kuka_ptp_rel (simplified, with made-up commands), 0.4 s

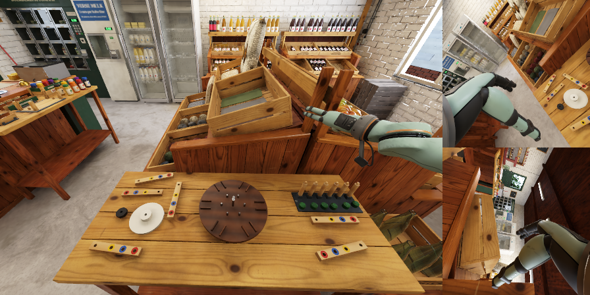R joints 55 88 -47 107 46 -7 -4, 605 -308 1166, 91 -8 -41, 25 89 39, 81, tips 13 -10 103, 18 89 104, 3 90 105. L joints -20 109 73 102 144 -117 66, 354 402 1315, 0 0 -100, -100 0 0, 81, tips 13 10 103, 18 -89 104, 3 -90 105. Torso joints 271. Base. Head 1 32. Camera 133 1 1413, 79 1 -61, 1 -100 0

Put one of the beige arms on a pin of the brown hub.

R: PTP_REL {A1 -16.43, A2 9.57, A3 6.26, A4 2.99, A5 27.87, A6 -21.81, A7 27.76}
L: PTP_REL {A1 0.06, A2 0.16, A3 0.07, A4 -0.23, A5 0.13, A6 -0.14, A7 0.03}
SET_torso({t1 -1.0})
